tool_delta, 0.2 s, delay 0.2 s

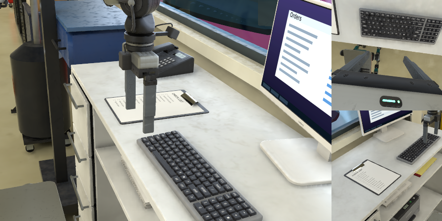R -50 415 900, 0 100 0, 36 0 -93, 128. Camera 580, 1 41 91, 100 -3 0

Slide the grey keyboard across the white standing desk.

done
